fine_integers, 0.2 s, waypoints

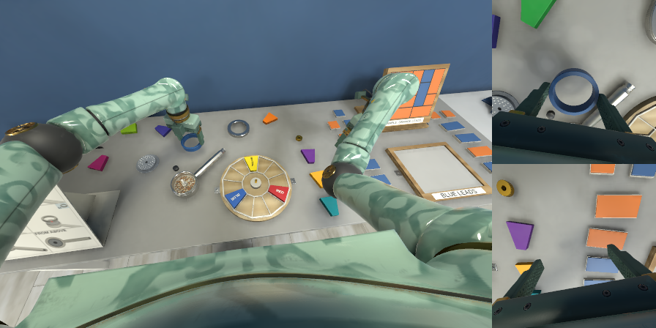R 472 -451 921, 1 0 -100, 29 -96 0, 110. L 573 155 893, 1 0 -100, -36 -93 0, 81. Base. Camera 123 -9 1395, 52 -7 -85, -12 -99 0
47174,-45101,92052,31045,4562,111,11000,57309,15496,89299,-30863,5830,-209,8120,0,0,0

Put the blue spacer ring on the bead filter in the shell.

47170,-45096,92057,31038,4560,112,11000,53326,16199,91545,-30869,5839,-103,7827,0,-9,-1
